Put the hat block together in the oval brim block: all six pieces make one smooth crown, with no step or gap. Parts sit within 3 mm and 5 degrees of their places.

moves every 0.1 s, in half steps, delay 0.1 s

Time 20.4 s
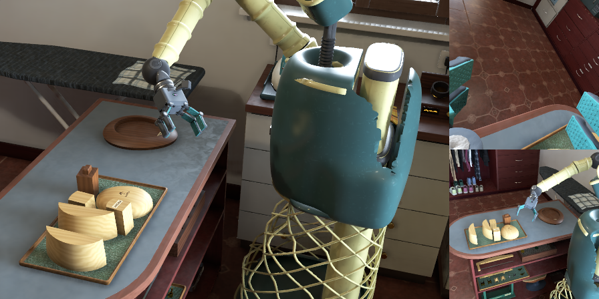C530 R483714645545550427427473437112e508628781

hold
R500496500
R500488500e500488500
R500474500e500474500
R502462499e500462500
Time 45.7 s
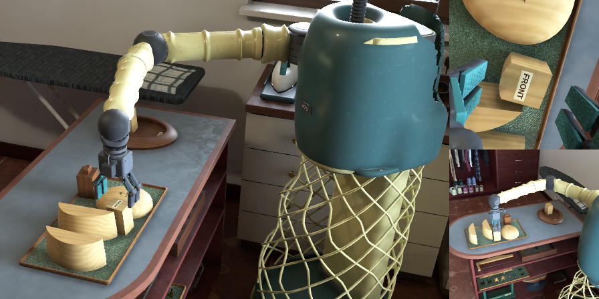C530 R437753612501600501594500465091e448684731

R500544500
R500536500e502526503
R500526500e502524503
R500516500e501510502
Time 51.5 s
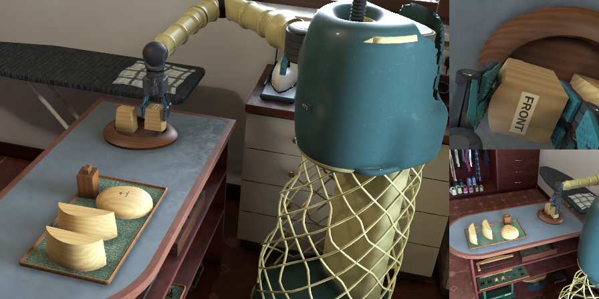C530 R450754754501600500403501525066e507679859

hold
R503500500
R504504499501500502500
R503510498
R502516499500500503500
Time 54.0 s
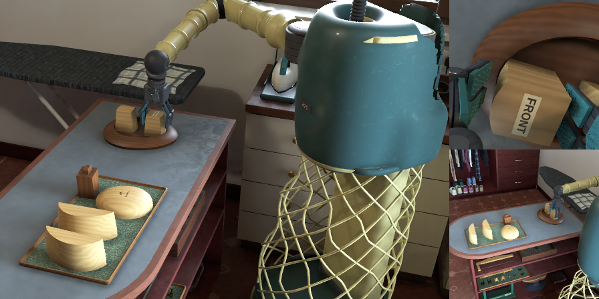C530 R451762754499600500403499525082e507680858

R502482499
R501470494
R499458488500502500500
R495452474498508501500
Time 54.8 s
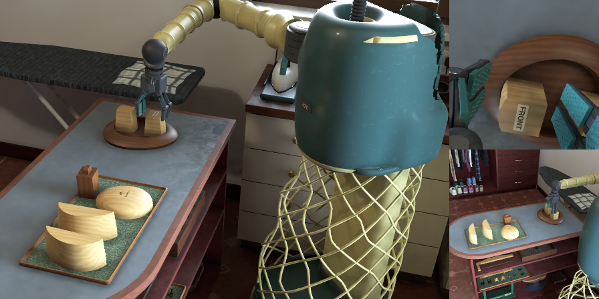C530 R447747735496600494408499540082e497679851

R476490382488530504500
R477492380488530507500
R477492377489530508500
R478492378489530508500
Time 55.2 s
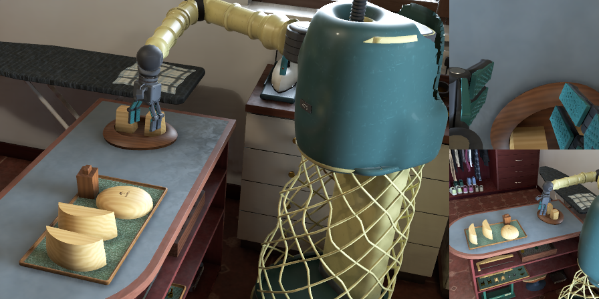C530 R443746713490599488418499557079e480677835

R477492380489530508500
R477492380488528511500
R476492378488528511500
R477492377490530510500
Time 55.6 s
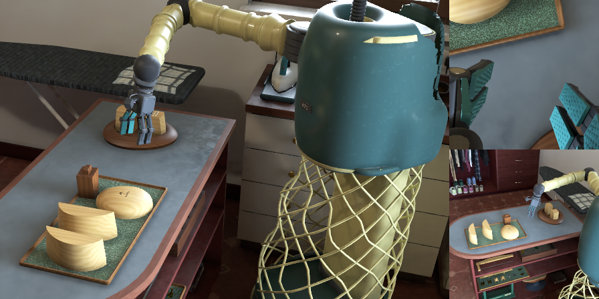C530 R437744684480597484435499576079e465676815

R477492380491530512497
R477492380491530514500
R476492378491530514500
R477492380492530513500
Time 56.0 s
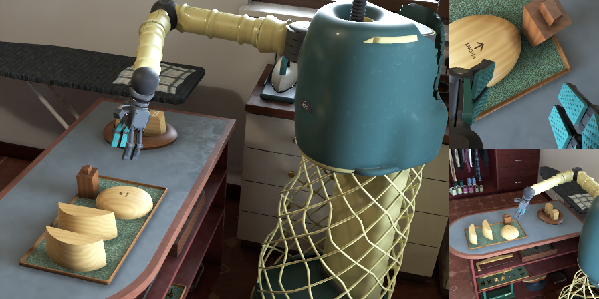C530 R432743658468594484453499588076e454674790

R475492381494530512500
R477492380495530514500
R477492380495530516500
R476492378495530516500
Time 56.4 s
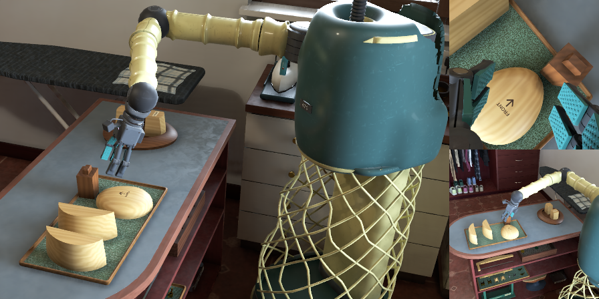C530 R428741632457590490475499597076e448673761

R475492381496530515497
R475492381498530514497
R477492380498530514500
R477492380499530516500
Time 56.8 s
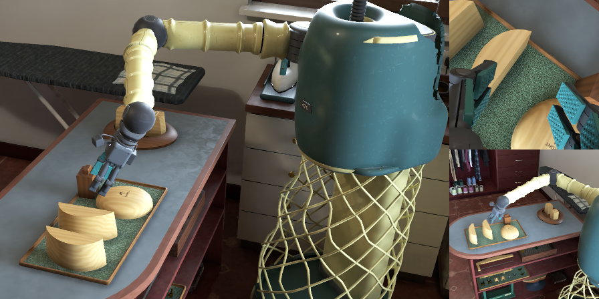C530 R423740609449586498494499600073e449672730

R475492381499528516500
R476492382499528516500
R477492387501528514500
R481492402501526514500
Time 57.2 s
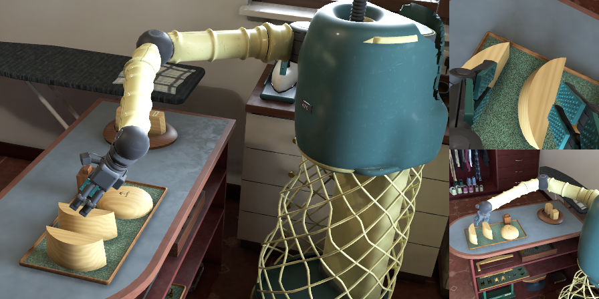C530 R418738581441580512519499598073e458673697

R486494418501520512500
R488496444502514509500e537556427
R491496464500508507500e527554452
R492504486
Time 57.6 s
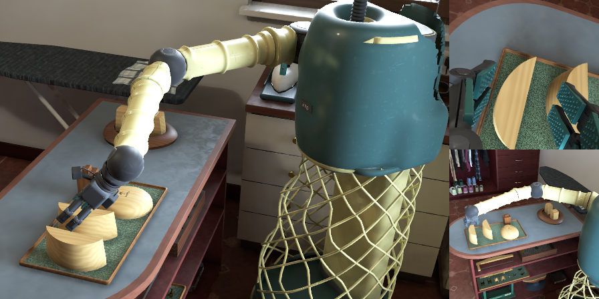C530 R416738571439577519528499596073e467681679

hold
hold
hold
hold
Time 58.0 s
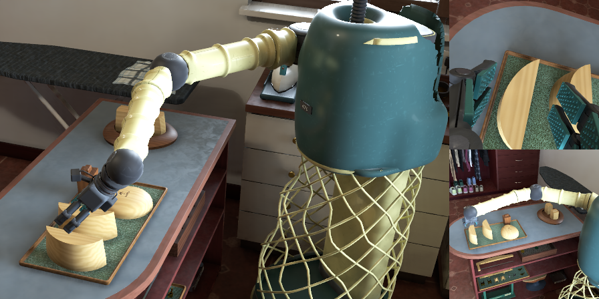C530 R416738570438576518528500596073e468681679

hold
hold
R500500503
hold
hold
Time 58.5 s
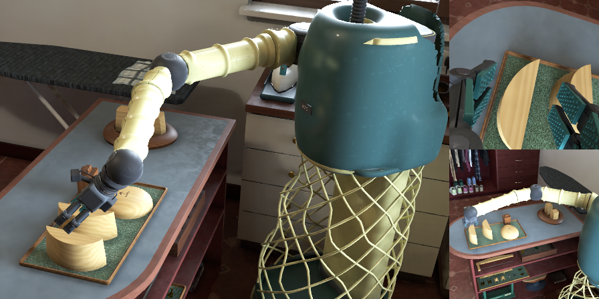C530 R415738571438576518528500596073e467681679

hold
R497512500
R493528500500502500500
R487550502
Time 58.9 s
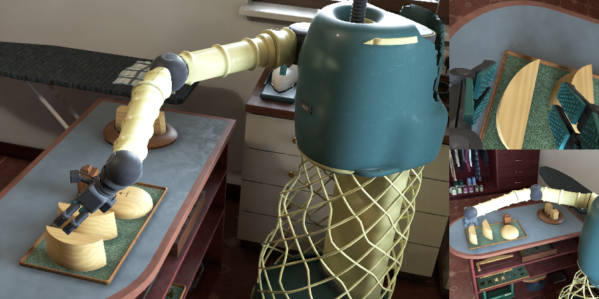C530 R414742571438576519529500596073e468682678

R482560503499500498500
R481562504499500498500
R484552505
R492536503
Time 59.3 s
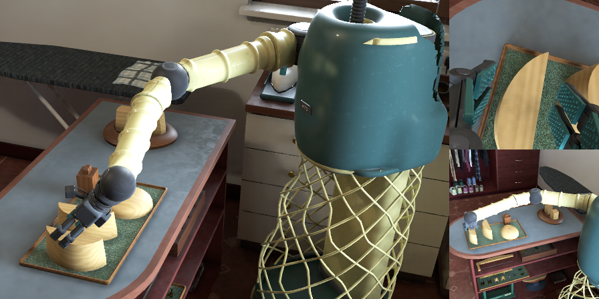C530 R411753571439577519529500596073e469689677

R497520502
R498506501
hold
R500500500500500500460
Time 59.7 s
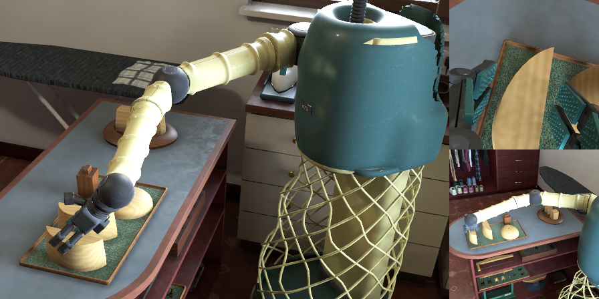C530 R410756572439577519529500596073e469690677

R500500500500500500460
R500500500500500500460
R500500500500500500460
R500500500500500500490
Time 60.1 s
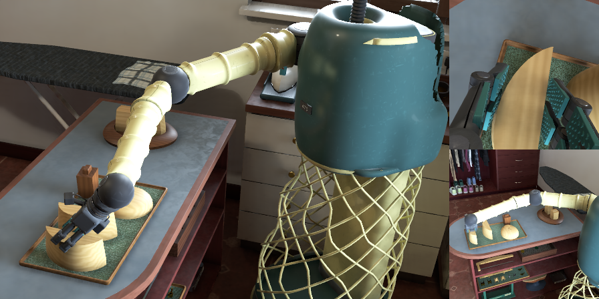C530 R410756572439577519529500596048e469691677

R500500500500500500490
R500500500500500500490
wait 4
R500490500
R500476500
R502450499
R503428500
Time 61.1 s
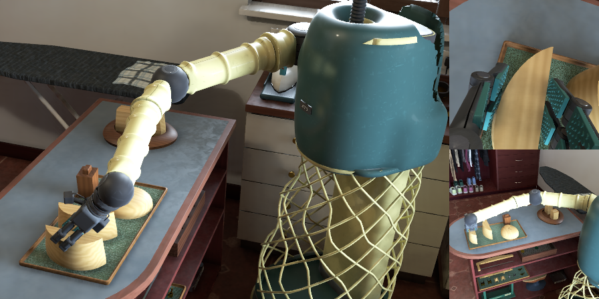C530 R410753572439577519529500596048e468688678

R504410509500496500500
R503406520500490500500
R505418544500482500500
R509436566500472500500
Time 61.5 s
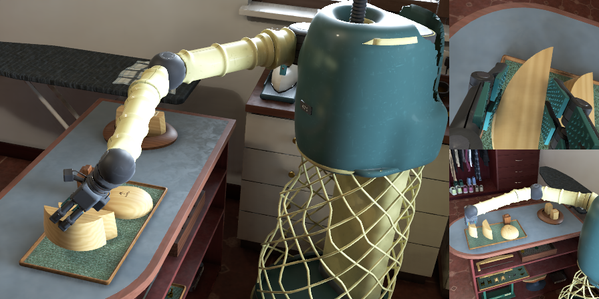C530 R411733576437577514521500598048e462677688

R512458586500462500500e444432638
R515476599500454500500e454400648
R517486612502450499500e471372660
R520492620502446496500e489364658
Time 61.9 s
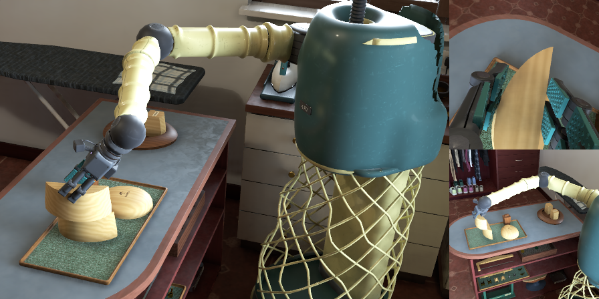C530 R414727596435575492489500599048e452657718

R520494623502446496500e505374659
R520494623502446496500e509418664
R520494623502446496500e507466675
R519494621500446497500
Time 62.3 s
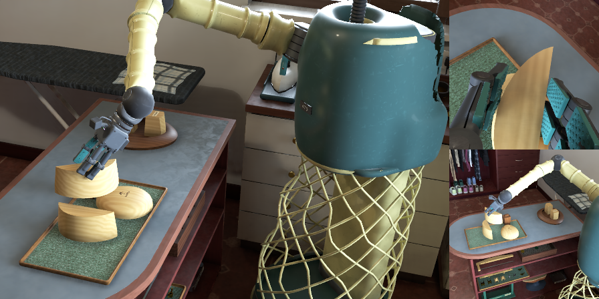C530 R418725622444576468451500587048e453640753

R520494623500444497500
R522494622502442499500
R522494616500446500500
R521494607500450500500
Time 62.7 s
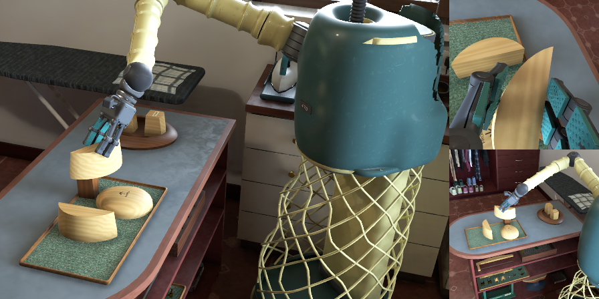C530 R422724647461576449420500561048e460641790

R518494600502452499500e551502617
R515494589502458499500e548500597
R515494584500460500500e544520592
R517494582500460500500e542546591
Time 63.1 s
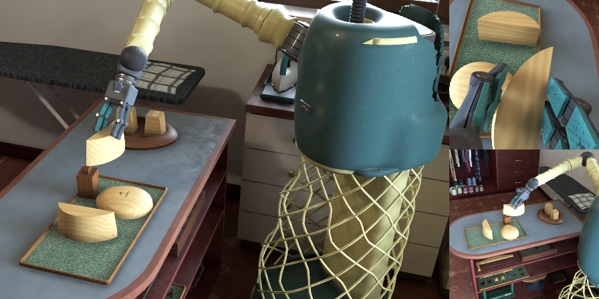C530 R424723665477577440407500536048e470644813

R515496586500460500500
R514496592499458498500
R515494596499456498500
R520492606500450500500
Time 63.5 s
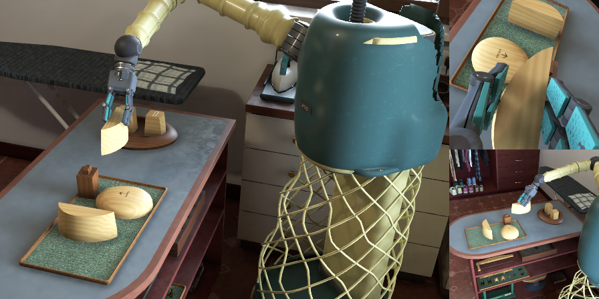C530 R428722684496576436400500507048e479657832

R522494616500446500500
R522494622500444500500
R521492624502442499500
R521492624502440499500
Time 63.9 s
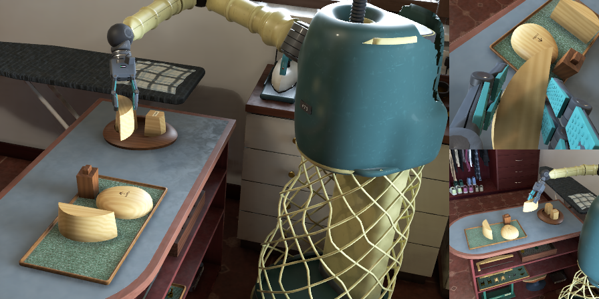C530 R432721709520576439405500468048e490666844

R521492624500440500500
R521494624500442500500
R521494627502442499500
R521492627502442499500
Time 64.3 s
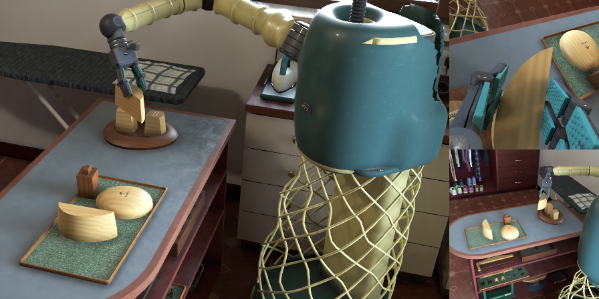C530 R436719740546576455431499428048e496670850

R520496623503442500500
R518502614503446500500
R518514600502452499500
R513532578502462499500
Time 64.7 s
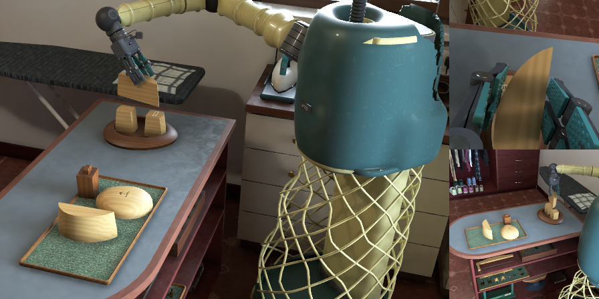C530 R440720765560576475462499407048e500673854

R510554553503474500500
R504574529503486500500
R503580510502494499500
R503574500
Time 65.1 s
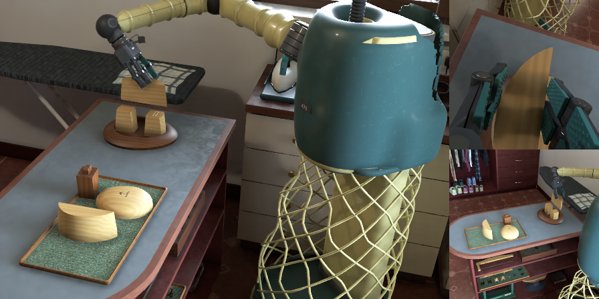C530 R441732772563576483474500403048e500675854

R502560499
R503540498
R504522495
R504508495
